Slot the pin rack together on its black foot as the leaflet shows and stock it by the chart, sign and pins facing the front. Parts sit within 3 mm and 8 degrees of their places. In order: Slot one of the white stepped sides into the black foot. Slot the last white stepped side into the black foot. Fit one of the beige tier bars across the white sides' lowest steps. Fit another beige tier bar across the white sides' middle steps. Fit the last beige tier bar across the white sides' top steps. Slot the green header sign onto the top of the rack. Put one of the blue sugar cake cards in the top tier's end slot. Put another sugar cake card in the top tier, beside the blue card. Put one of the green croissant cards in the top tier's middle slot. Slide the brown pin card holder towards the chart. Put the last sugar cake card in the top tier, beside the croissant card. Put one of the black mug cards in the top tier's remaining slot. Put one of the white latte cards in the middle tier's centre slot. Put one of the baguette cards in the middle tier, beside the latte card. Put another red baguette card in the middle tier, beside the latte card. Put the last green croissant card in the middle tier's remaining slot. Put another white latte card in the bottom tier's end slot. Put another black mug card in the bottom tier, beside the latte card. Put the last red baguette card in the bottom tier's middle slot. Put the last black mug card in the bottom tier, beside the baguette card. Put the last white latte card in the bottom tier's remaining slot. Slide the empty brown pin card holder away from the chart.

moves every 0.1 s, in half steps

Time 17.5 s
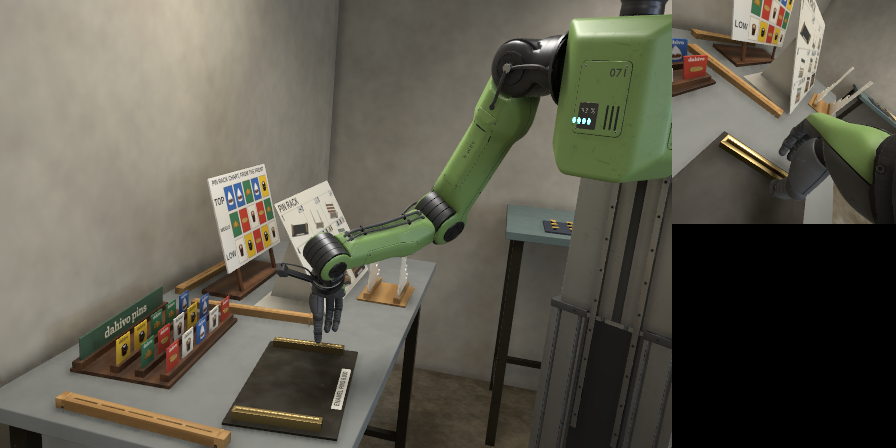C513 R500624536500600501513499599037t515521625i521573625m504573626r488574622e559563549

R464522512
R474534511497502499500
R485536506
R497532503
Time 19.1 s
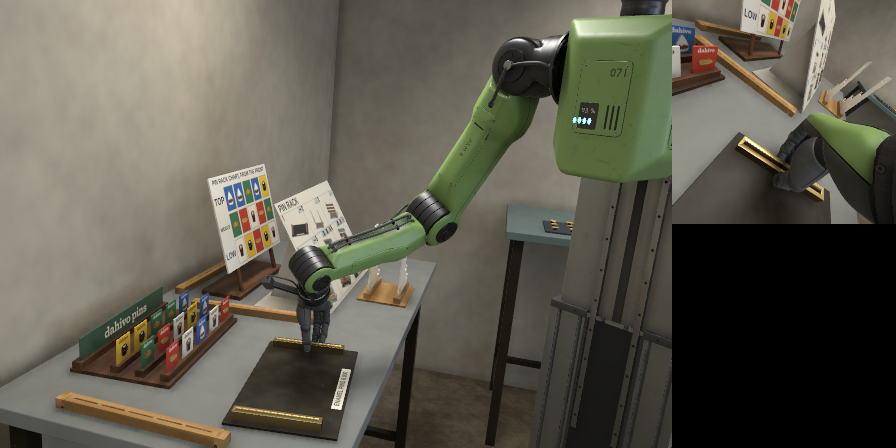C513 R495632538500600500514500599018t513530626i522560626m504567628r488564622e554563545

Rt504500500
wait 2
R505506496
R509506496499500498500
R519506494500500496500
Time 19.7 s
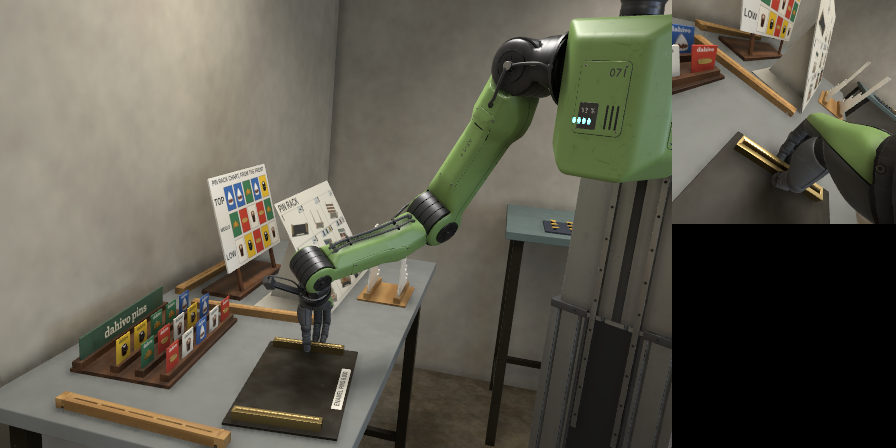C513 R495632538500600500514500599018t515530626i522559625m505566628r488564622e555563546

R529504491
R539504489499502498500
R542504487500506500500
R543504485500510500500t492502500
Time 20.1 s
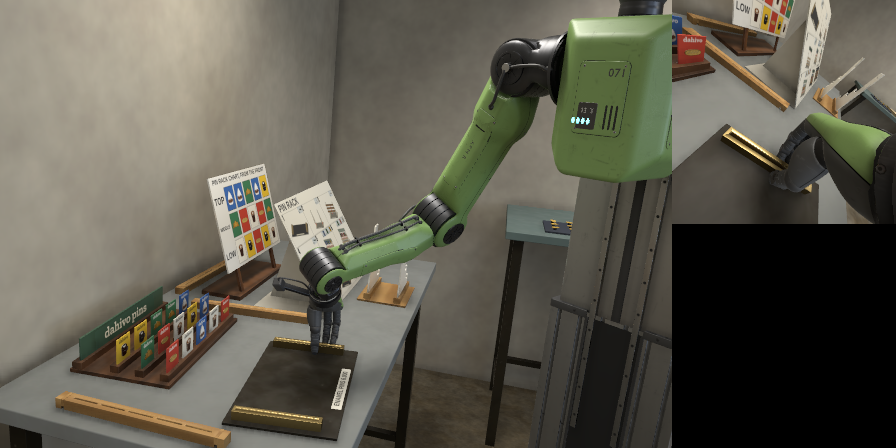C513 R502632537501600500516500599019t520530626i522559626m505567628r488564622e559564547

R541506483500510500500t489504499
R538506482500508500500t488505498
R534506484500508500500m500489496
R526506485t500506499
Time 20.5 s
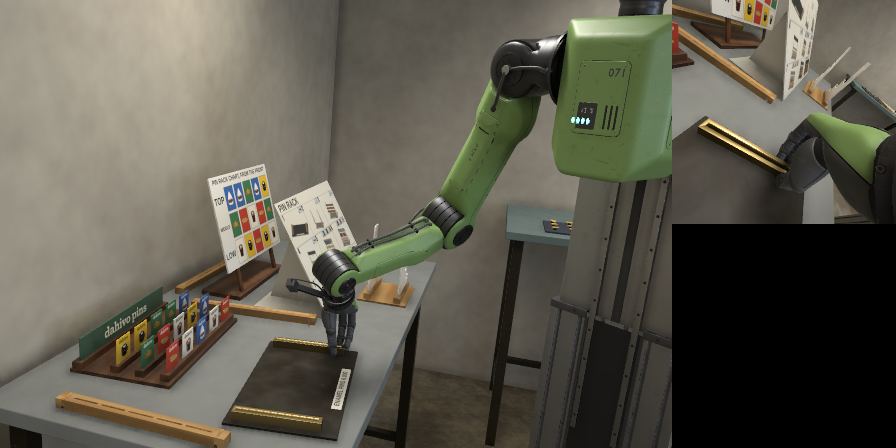C513 R509632536500600501522499598018t508531625i522560626m505568628r488564622e564565548

R520504485497504499500t509507500
hold
Rt505506499
R504506490t502505499
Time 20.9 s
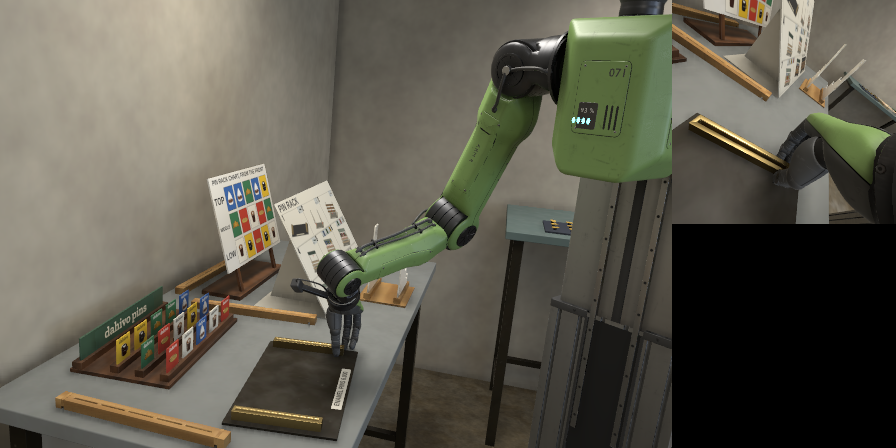C513 R511632535500600501523499597018t514532626i522561626m505569628r488564622e565565548

Rt501505499
Rt502492500i500508500m500499500r500508500
Rt503482499m500499500r500509500
Rt505481499i499508500m500499500
Rt501481498i500508500m499497500r500503500
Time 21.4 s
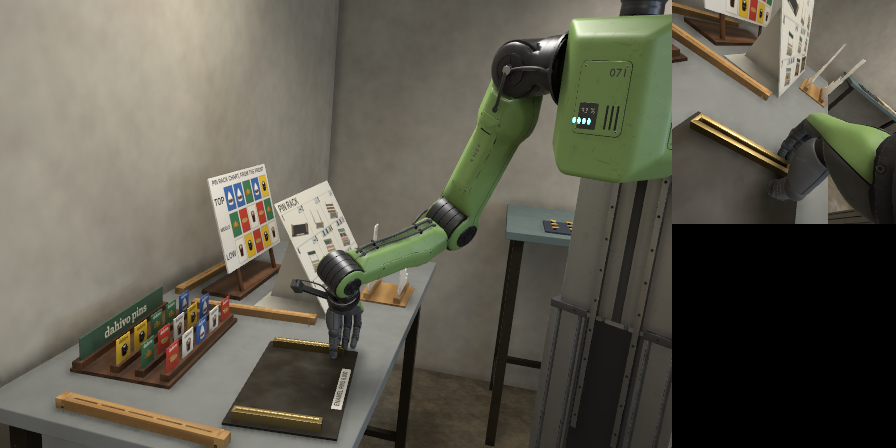C513 R511632535500600501523499597040t518515625i521569626m506572629r488572622e565566548

Rt497495499i501504500m498494499
R502506495498502501500t496503500i501501500m498492499
Rm498490498
Rt499504501i500499500m499488498
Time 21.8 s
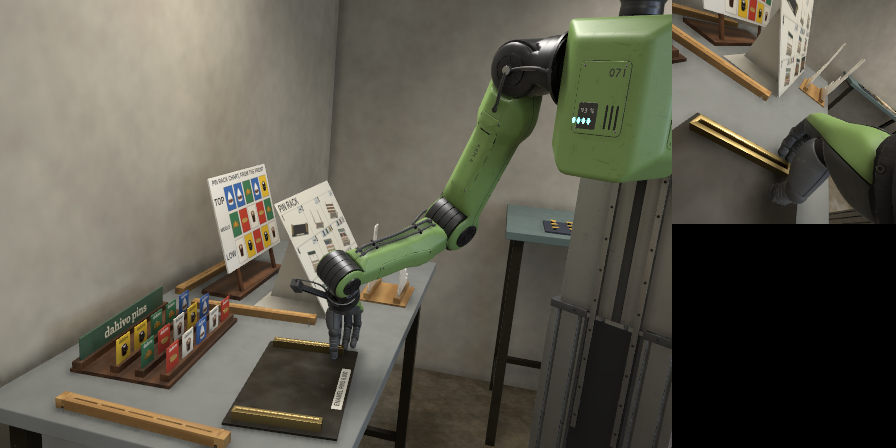C513 R511632535500600501523499597041t515515625i522572626m505571629r488573622e565565548

Rm500487498
Rm500487497
Rt500501500
Rm500488496
Rm500489495
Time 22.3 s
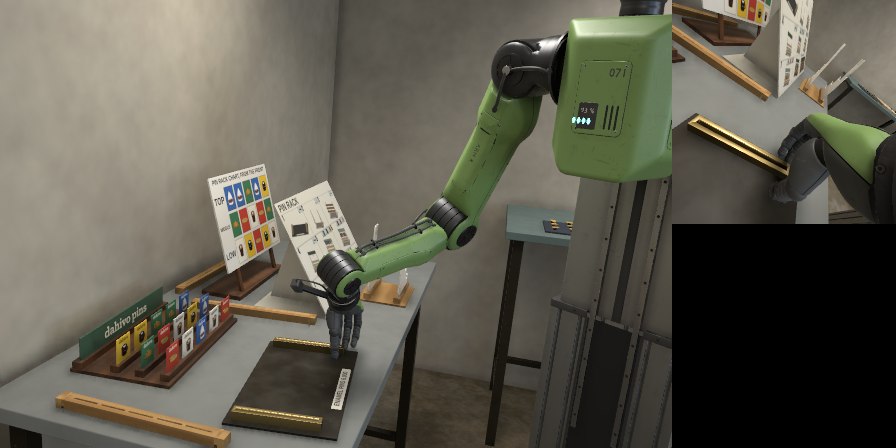C513 R511632536500600501524499597039t515516625i522571626m506569629r488573622e565565548

hold
R498502490497496499500m500490496
R490498491496490500500
R472496496496490502500t499500500
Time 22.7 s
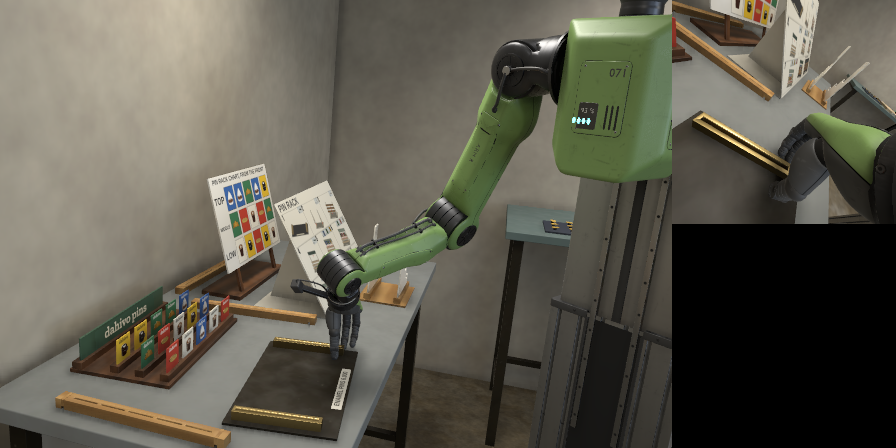C513 R510632535501600500519500598039t515517625i522571626m506569628r488573622e565565549

R453496502498492501500m499490497
R443496504500494500500m499490498
R445498507501496502500t500501500m499503501
R454498508m500508502
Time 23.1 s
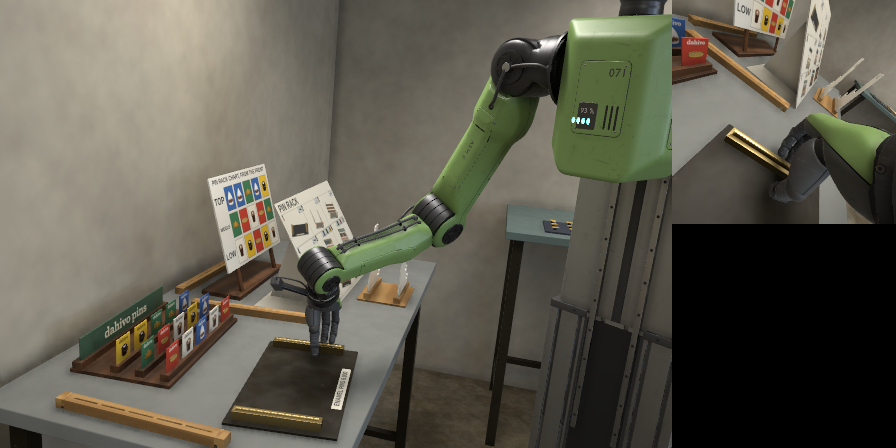C513 R498632537500600500515500599036t514517625i522571626m505565627r488573622e558564547

R466500507501498502500m500513502
R483500505500498500500t501501500i499500500m500507500
R494500502t501502500i499501500m500501498
Rt501503500
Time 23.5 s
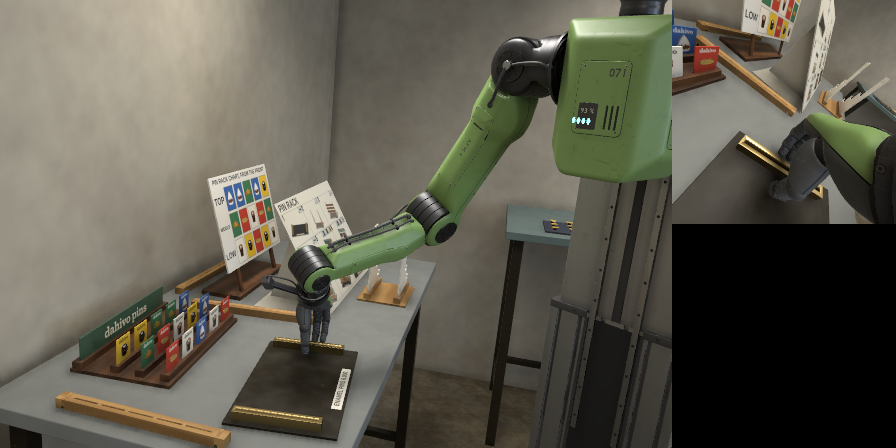C513 R495632537500600500514500599039t515519625i521572626m505573627r488573622e554563545

Rt500503499m499499498
hold
hold
Rt500514500i500491500m500490500r500491500
hold
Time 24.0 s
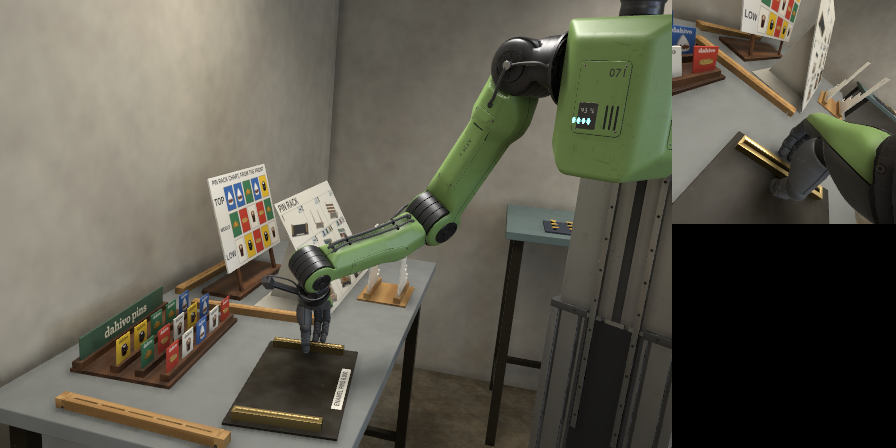C513 R495632538500600500514500599031t515524624i521570626m504570626r487571622e554563545

Ri500491500
Rt500505500
Rt501507499
Rt501509498i499496499m500498499
Rt501511497i499495498m500497499
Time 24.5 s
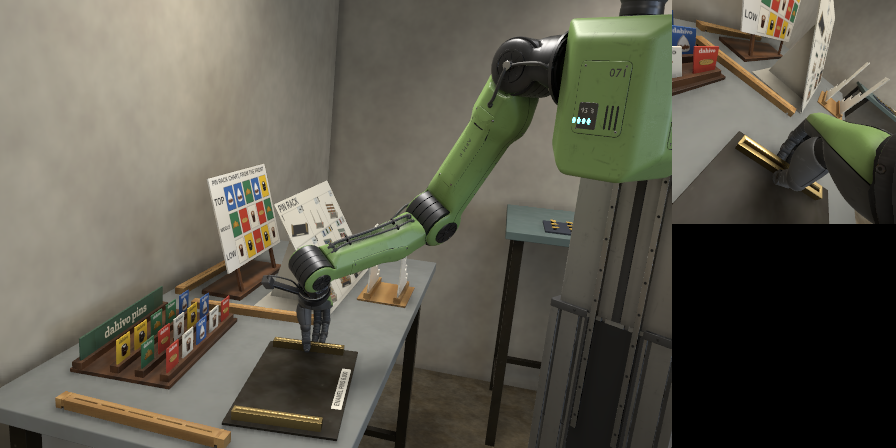C513 R495632537500600500514500599014t515534625i521562626m504563625r488564622e554563545

Rt501513495i499494497m500496498
R501500502t501514495i500494497
Rt502515495i500492497m501495498
Rt502517494i500491497
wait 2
R504498500
R508498499
R513498499
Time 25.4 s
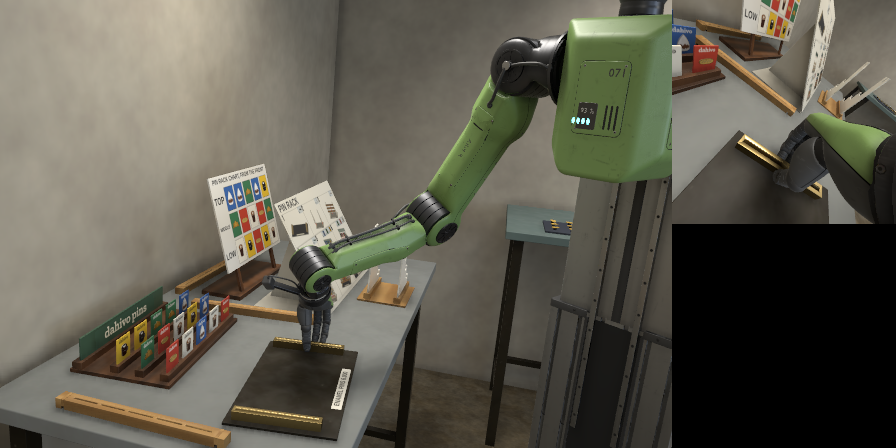C513 R495632537500600500514500599013t516534624i521562625m505563625r488564622e555563546

R516498498
R518498497t498502500i499498501m499499500
R500498500t494503500i499496500m498499500
Rt491505499i499494500m498498500
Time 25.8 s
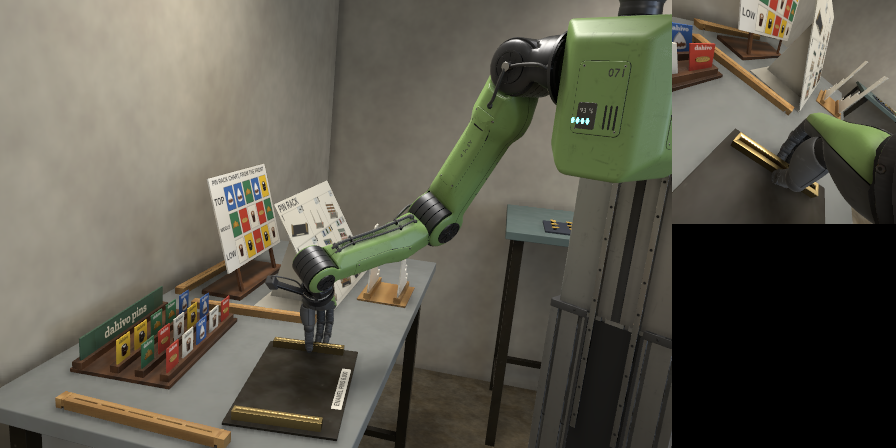C513 R497631537500600500514500599015t516532625i521562626m504563626r488564622e556563546

R496500500t492509498i500493499
Rt496511497i500492498
Rt500513496i501494498m502497499
hold
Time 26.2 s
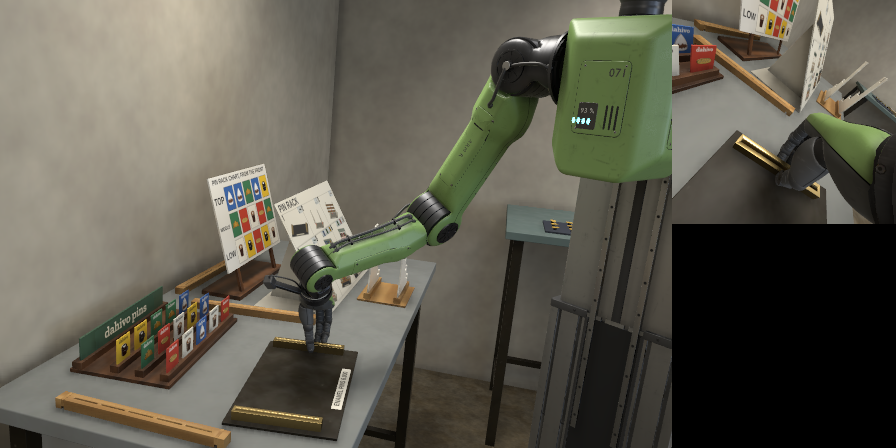C513 R496631537500600500514500599014t511533625i521562627m503563626r488564622e555563546

Rt507484501i499510501m499510500r500509500
Rt511478499i498510500m497508498
Rt512477499i497510500m496508499
Rt500490498i500505499m500505500
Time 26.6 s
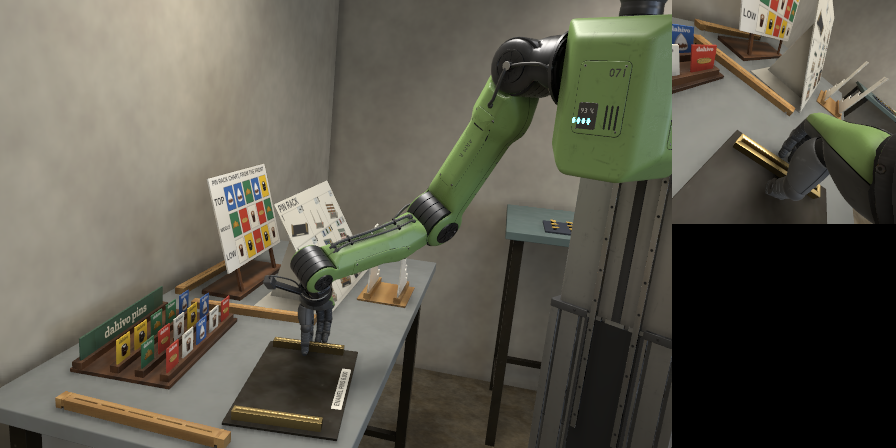C513 R496632537500600500514500599042t522514625i519571627m501571624r487572622e555563546

Rt494503500i501501499m502502501
Rt493508500
R500500500t497508500m502499500
Rt499505500i501500500
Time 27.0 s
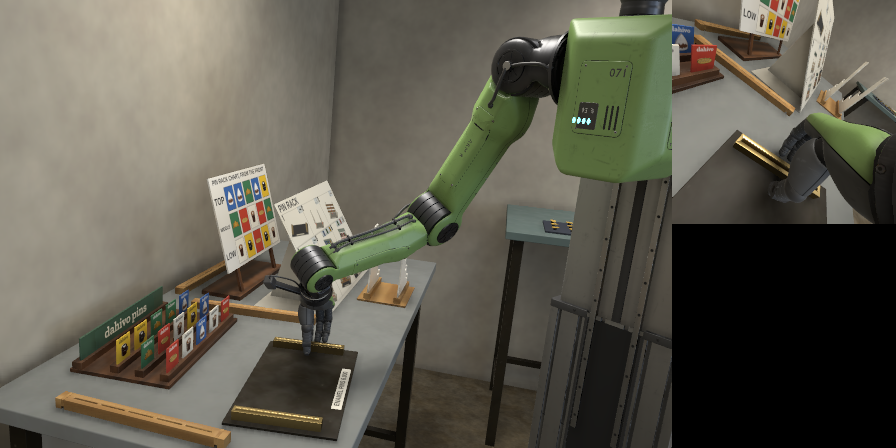C513 R496631537500600500514500599039t516518624i520572626m503573625r487573622e555563546

hold
hold
hold
R500486500502500499500
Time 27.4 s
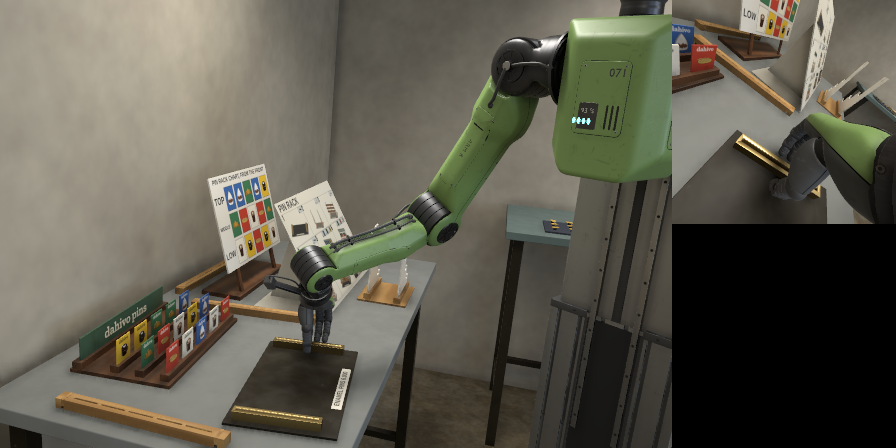C513 R496631537500600500514500599036t515521624i521572626m504572625r487573622e555563546

R500472500
R502462499503498501500
R502460499504498500500
R500474500
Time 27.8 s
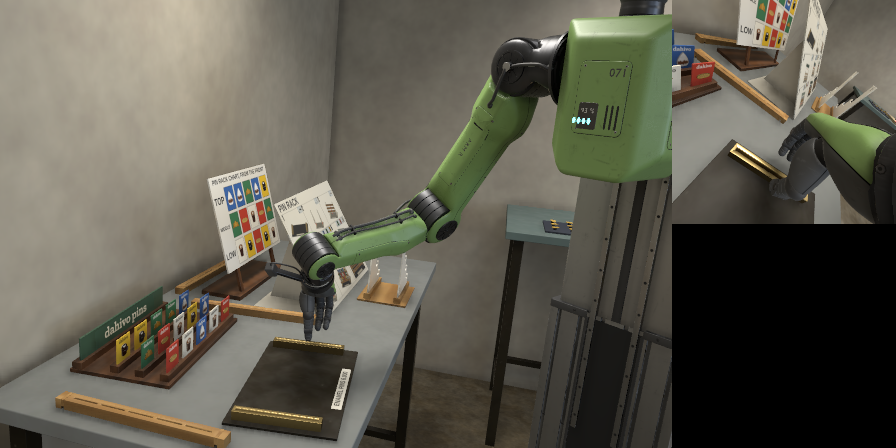C513 R496623538500600503513497599036t515521624i521572626m504572625r487573622e555562548

hold
hold
hold
Rt500507500i500494500m500494500r500494500
hold
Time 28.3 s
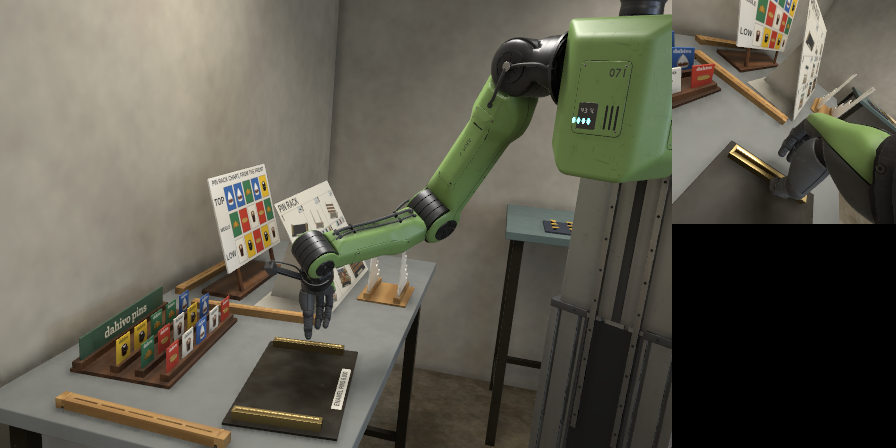C513 R496623538500600503513497599029t515525625i521569626m504569625r487570622e555562548

Rr500495500
hold
hold
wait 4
B498500500
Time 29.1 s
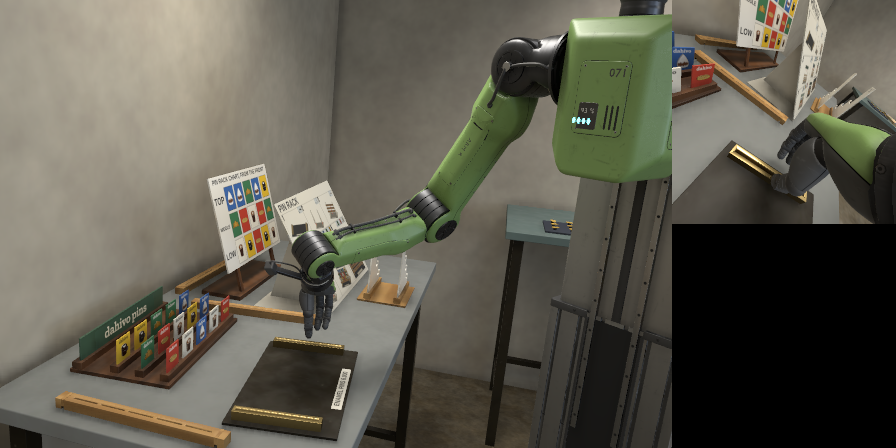C513 R496623537500600503513497599024t516528625i521567626m504567625r488567622e555562548

B493500501
B485500503
B477500505
B469500507
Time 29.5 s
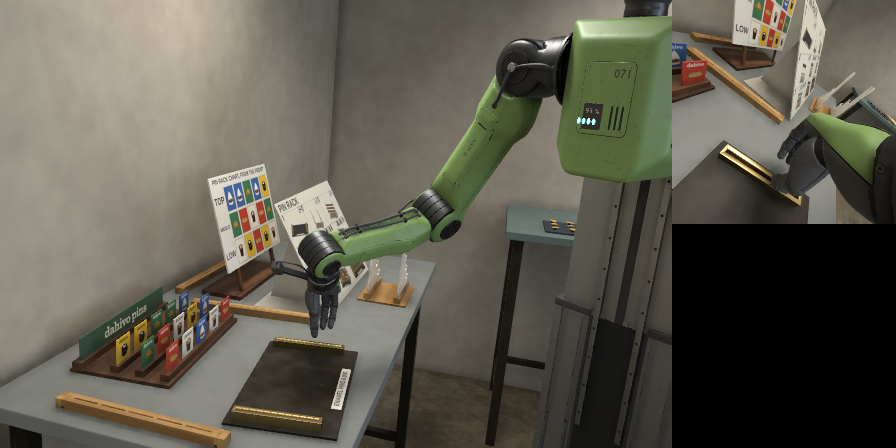C513 R500623540501600503513497599024t516528625i521566626m504566625r488567622e559562551

B462500508
B455500509
B449499510
B444499512
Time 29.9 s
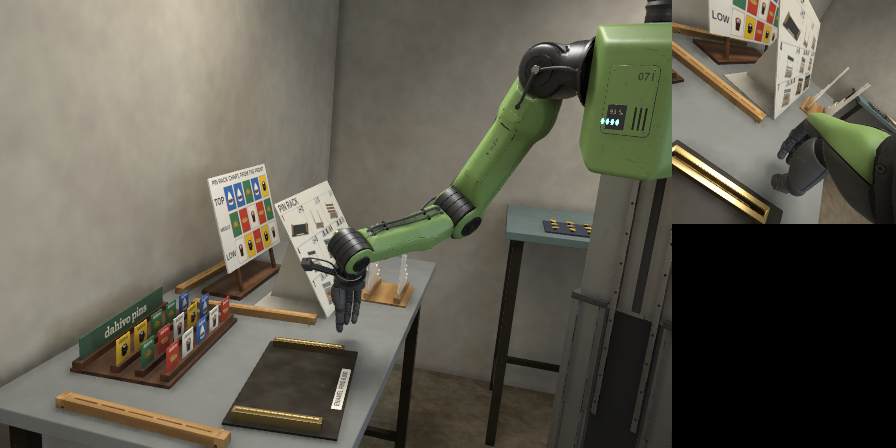C513 R514623549500600503510497599024t516528625i521566626m504566625r488567622e572562562

B440499511
B435499511
B432499512
B430499513
